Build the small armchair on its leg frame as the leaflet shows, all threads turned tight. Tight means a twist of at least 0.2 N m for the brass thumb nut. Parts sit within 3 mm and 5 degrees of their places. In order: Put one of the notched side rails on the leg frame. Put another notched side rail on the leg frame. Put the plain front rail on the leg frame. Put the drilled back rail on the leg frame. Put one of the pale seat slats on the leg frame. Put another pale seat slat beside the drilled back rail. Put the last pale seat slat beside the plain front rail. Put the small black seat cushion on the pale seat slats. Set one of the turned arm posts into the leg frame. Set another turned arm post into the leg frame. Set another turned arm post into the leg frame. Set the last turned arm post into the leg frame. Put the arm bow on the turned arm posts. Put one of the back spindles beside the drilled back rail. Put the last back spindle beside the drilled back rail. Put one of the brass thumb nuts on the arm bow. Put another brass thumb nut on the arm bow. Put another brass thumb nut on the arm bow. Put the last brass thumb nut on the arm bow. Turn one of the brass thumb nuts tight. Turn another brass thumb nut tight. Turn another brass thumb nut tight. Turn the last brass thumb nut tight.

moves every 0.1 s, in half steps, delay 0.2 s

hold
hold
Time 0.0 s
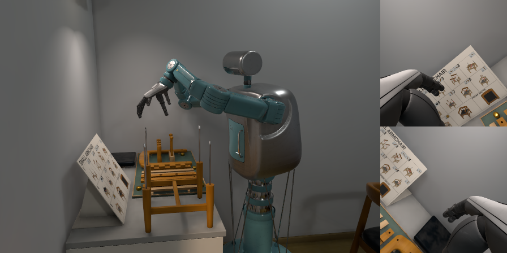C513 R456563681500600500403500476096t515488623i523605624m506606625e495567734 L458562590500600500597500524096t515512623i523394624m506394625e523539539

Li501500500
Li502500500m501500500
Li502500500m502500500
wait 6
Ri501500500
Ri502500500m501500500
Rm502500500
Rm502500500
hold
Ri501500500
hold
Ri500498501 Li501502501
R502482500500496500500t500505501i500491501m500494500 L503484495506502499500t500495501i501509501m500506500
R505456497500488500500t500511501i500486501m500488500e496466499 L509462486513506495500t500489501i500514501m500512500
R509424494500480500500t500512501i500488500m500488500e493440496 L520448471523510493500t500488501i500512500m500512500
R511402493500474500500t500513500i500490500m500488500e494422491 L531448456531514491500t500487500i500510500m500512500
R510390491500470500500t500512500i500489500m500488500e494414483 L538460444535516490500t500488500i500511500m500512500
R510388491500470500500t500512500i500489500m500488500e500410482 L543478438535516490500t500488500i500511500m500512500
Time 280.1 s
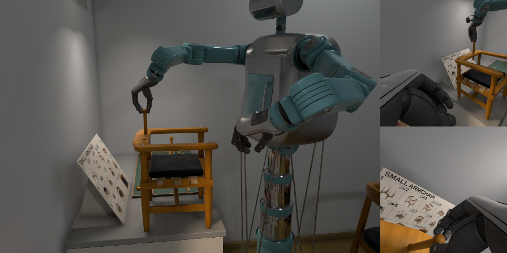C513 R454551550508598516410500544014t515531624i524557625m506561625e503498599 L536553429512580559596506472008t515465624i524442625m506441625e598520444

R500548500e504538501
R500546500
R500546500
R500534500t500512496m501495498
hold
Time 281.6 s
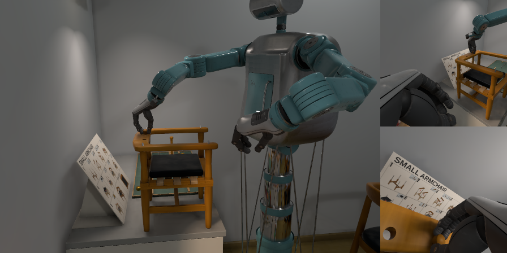C513 R454571550507599515410500544014t514530624i524556625m507561625e505510597 L536553429512580559596506472008t515465624i524442625m506441625e598520444

R500500500500500500500
hold
hold
hold
Rt502508498i499497499m499496499
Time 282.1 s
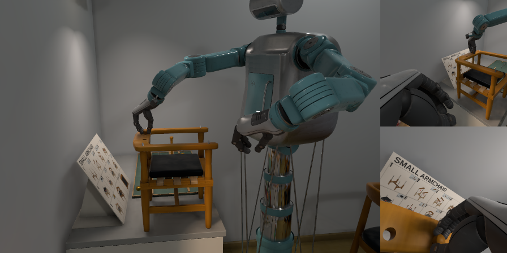C513 R454571550507599515410500544013t515531624i524556625m507561625e505510597 L536553429512580559596506472008t515465624i524442625m506441625e598520444

Rt500501500i500499500m500499500
Rt500499500i500501500m500501500
Rt500499500i500502500m500502500
Rt500498500i500503500m500502500
Rt500498500i500503500m500503500
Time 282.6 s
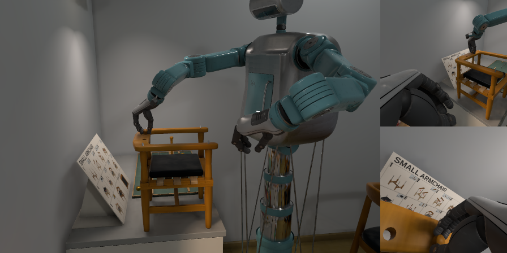C513 R454571550507599515410500544016t515529625i524557625m507563626e505510597 L536553429512580559596506472008t515465624i524442625m506441625e598520444

Rt500495500i500510501m500505500
Rt500497500i500512501
Ri500512501
R498502500i500510501
Rt501500500i500507500m499501500
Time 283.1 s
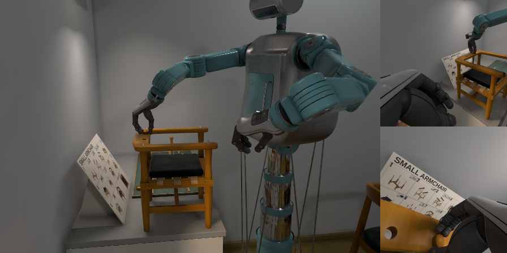C513 R454571550507599515410500544028t514525625i523567625m507568626e505510597 L536553429512580559596506472008t515465624i524442625m506441625e598520444

hold
Ri501503500
Ri501501501
Ri501500501
Ri501499501
R500494500
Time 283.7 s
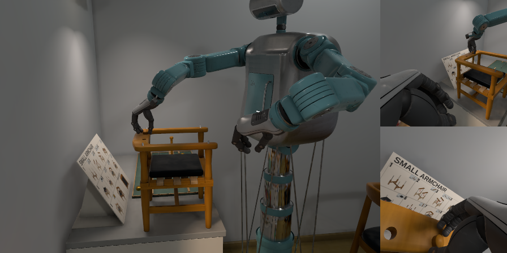C513 R454571550507599515410500544031t515525625i524573625m506569626e505510597 L536553429512580559596506472008t515465624i524442625m506441625e598520444

R502474501i500499500
R505460519500504500500t500499500m500501500
R508464558500510500500i499498500
R509480592500516498500
R510490611500520498500i500499500e468490606
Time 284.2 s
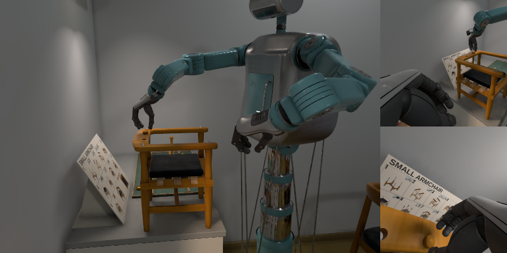C513 R455566553507599515411499546031t515524625i524571626m506570626e504508599 L536553429512580559596506472008t515465624i524442625m506441625e598520444

R513498614500522498500
R515500616501522498500e485484602
R515500616501520498500e492474598
R514500618502522500500e500466595
R514502618501522498500e505470591
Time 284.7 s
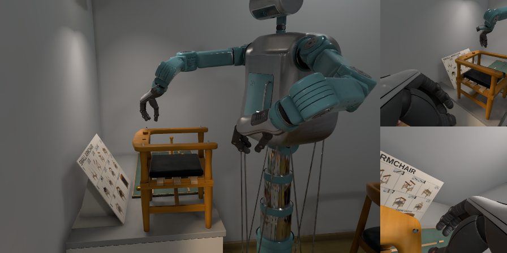C513 R458564581510599513420500561031t515524625i524570626m506570626e496505626 L536553429512580559596507472008t515465624i524442625m506441625e598520444

R513500616501522498500e510472586
R513502614501520498500e516484587
R513498614501520498500e526486591
R515502616501522498500
R513504614502522500500
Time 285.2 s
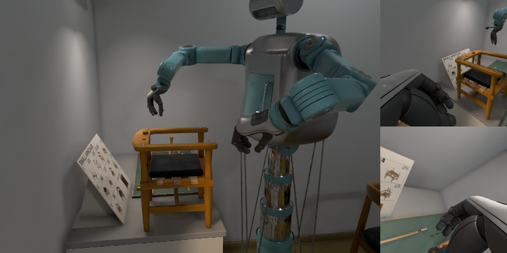C513 R462564612514598511433501574031t515524625i524570626m506570626e498498651 L536553429512580559596506472008t515465624i524442625m506441625e598520444

R513512614502522500500
R512516612502522500500
R514526610501522498500
R513538608501522498500
R510546604500522500500e538508549
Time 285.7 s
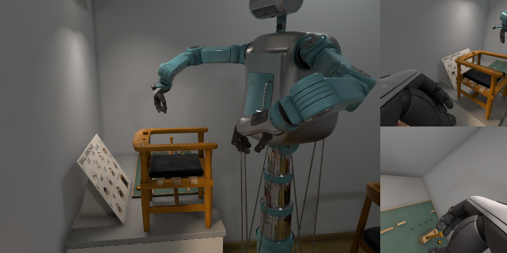C513 R465567642516598509450501586031t515524625i524570626m506570626e508499672 L536553429512580559596506472008t515465624i524442625m506441625e598519445

R511556600500522500500
R512564594502522500500
R511572590502520500500
R510578584500520500500
R509580580500520500500
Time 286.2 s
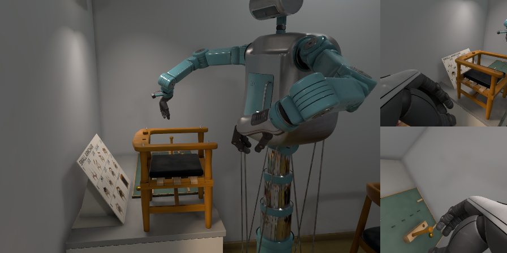C513 R468581668519598506468501595031t515524625i524570626m506570626e517503684 L536553429512580559596506472008t515465624i524442625m506441625e598520444

R511582580502522500500
R511582580502520500500
R509576574500518500500
R506564560500516500500
R504544542500512502500
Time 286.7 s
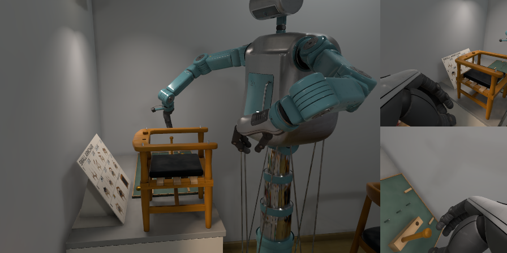C513 R471602689521598503486500599031t515524625i524570626m506570626e519510685 L536553429512580559596506472008t515465624i524442625m506441625e598520444

R503522520
R501506506
hold
hold
R498510500
R498522500502500500500
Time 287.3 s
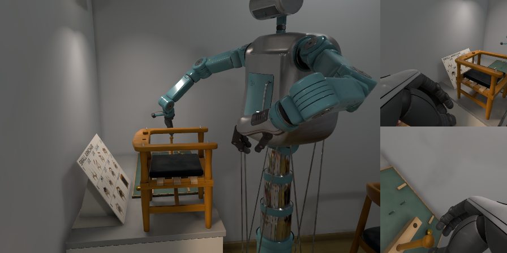C513 R472610697520598501493500600031t515524625i524570626m506570626e518516683 L536553429512580559596506472008t515465624i524442625m506441625e598520444

R498528500
R498526500
R500516500
R500506498
hold
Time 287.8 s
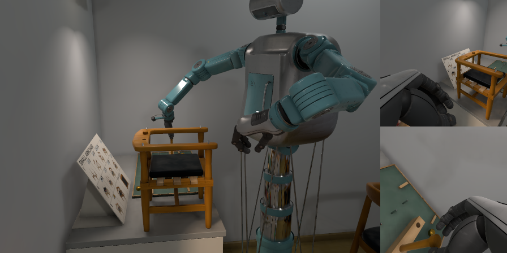C513 R471615697521598502493499600031t515524625i524570626m506570626e517519680 L536553429512580559596506472008t515465624i524442625m506441625e598520444

R500500500t500503500i500496500m500496500
Rt500506500i500494500m500494500
Ri500494500m500494500
Rt500505500i500493500m500494500
Rt500505500i500493500m500494500
Ri500493500m500494500
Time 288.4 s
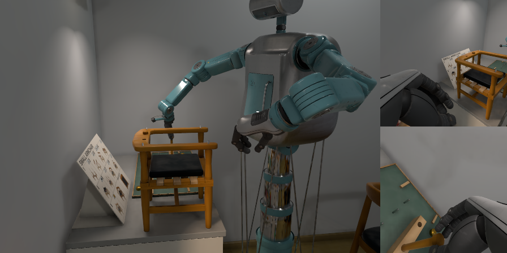C513 R471616697521598502493500600021t515528625i524565626m506565626e517520680 L536553429512580559596506472008t515465624i524442625m506441625e598520444

Rt500503499i499497499m500498499
Rt501509497i499496498m500497498
Rt502514496i499495498m500496497
Rt502515495i499493497m500494497
Ri498492497m500493497
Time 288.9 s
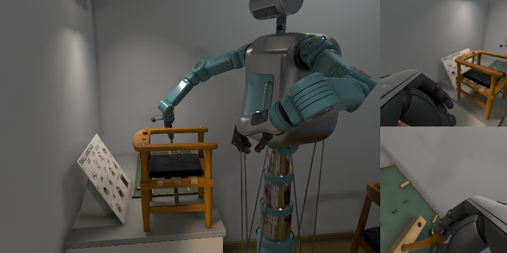C513 R471616697521598502493500600016t515530625i524560626m506560626e517520680 L536553429512580559596506472008t515465624i524442625m506441625e598520444

hold
Rt501514496
hold
hold
R500472500
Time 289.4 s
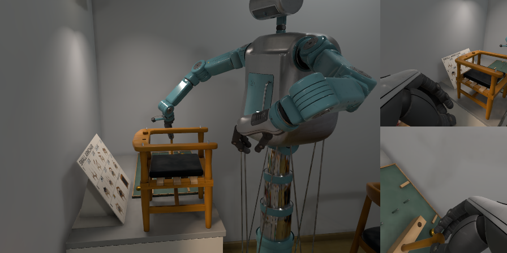C513 R471616697521598502493499600014t515531624i524560626m507560625e517520680 L536553429512580559596506472008t515465624i524442625m506441625e598520444

R500442500
R499414496500498500500e518448535
R499402488500496498500
R495406462500490498500
R493420436500482498500
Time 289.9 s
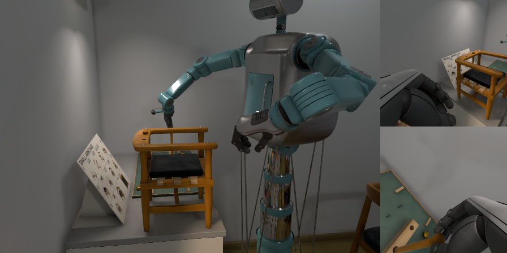C513 R471603696520598502492499600014t515531624i524560625m507560625e519513685 L536553429512580559596507472008t515465624i524442625m506441625e598520444

R490432416500476500500
R490440406500474500500
R491446401500472498500
R491446401500472498500e474482477
R492446403500472498500t503514496e471480474
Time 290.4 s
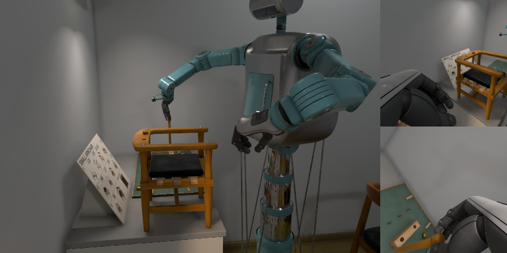C513 R469583677520598506474499596014t515531624i524560625m507560625e521505688 L536553429512580559596506472008t515465624i524442625m506441625e598520444

R492446403500472500500e471482472
R492446403498472500500e470482468
R492446403498470500500
R492446403500470498500
R492446403500470498500
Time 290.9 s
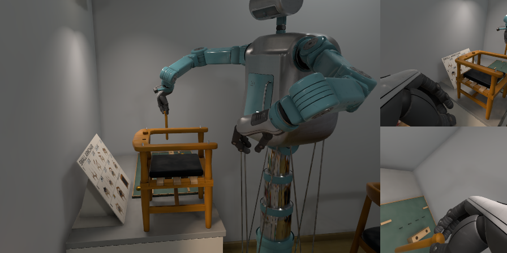C513 R467569652517598511449500586014t515531624i524560625m507560625e514501682 L536553429512580559596506472008t515465624i524442625m506441625e598520444

R490446404500470500500
R492446403500470500500
R492446403500470500500e470460441 Le498500500
R492446403498470499500e473452437
R492444403498470499500e479450439
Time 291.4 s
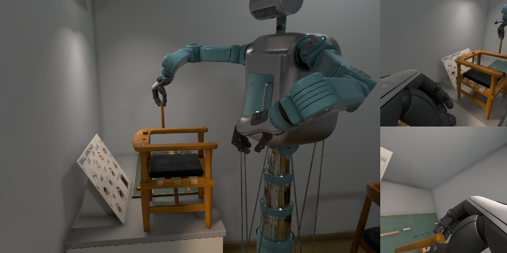C513 R465555627514598515428500569014t515531624i524560625m507560625e506496669 L536553429512580559596506472008t515465624i524442625m506441625e598520444

R492446403500470500500e482450434
R492446405500472500500e486456431
R490442404498472500500e490458432
R492446405498470500500
R492446403500470500500
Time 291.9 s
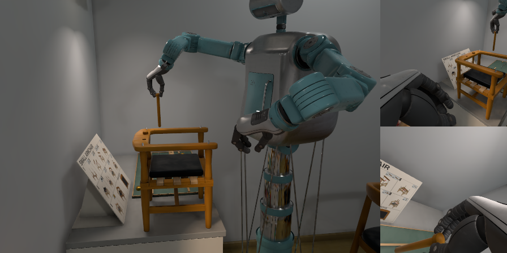C513 R462540601510598518412500548014t515531624i524560625m507560625e500483652 L536553429512580559596506472008t515465624i524442625m506441625e598520445

R492446403500472500500
R492448403498472500500
R491452401498470500500e506476431
R493456399498470500500
R492466397500470502500
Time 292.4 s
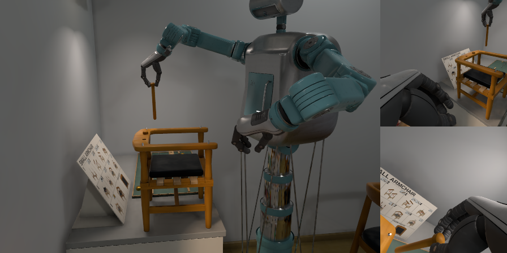C513 R460526576505598520403501523014t515531624i524560625m507560625e499476634 L536553429512580559596506472008t515465624i524442625m506441625e598520445

R491480393500468502500
R489502394498468500500
R490524398498468500500
R492544403498470500500
R493556411499472502500
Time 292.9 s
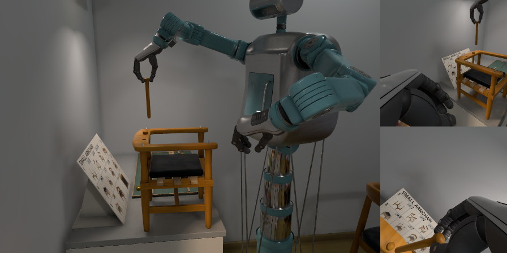C513 R458521548500598521400501495014t515531624i524560625m507560625e502475613 L536553429512580559596506472008t515465624i524442625m506441625e598520445

R495558433499478502500e505558453
R497552462499486502500e500552473
R496532484e500532490 Le502500500
R499512496500498500500
R500498500
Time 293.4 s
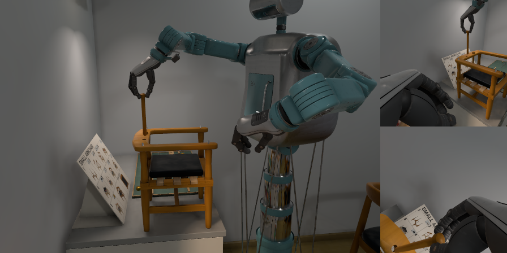C513 R456534531495598520403500475014t515531624i524560625m507560625e505487598 L536554429512580559596506472008t515465624i524442625m506441625e598520444

hold
hold
hold
hold
R498500500
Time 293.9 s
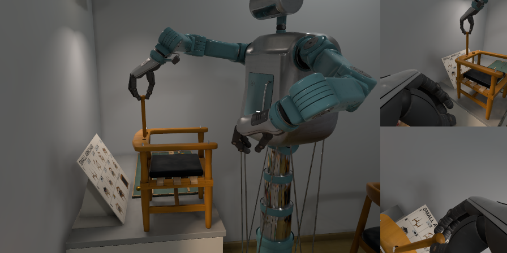C513 R456534531495598520403500475014t515531624i524560625m507560625e505488598 L536553429512580559596506472008t515465624i524442625m506441625e598520444

hold
hold
hold
R502508501498500500500
R502514501496500499500
R500514502
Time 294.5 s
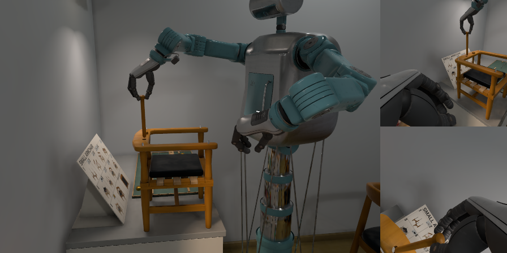C513 R456535531495598520403500475014t515531624i524560625m507560625e505488598 L536553429512580559596506472008t515465624i524442625m506441625e598520444

R500510500498500500500
R500510500
R500510500
hold
hold
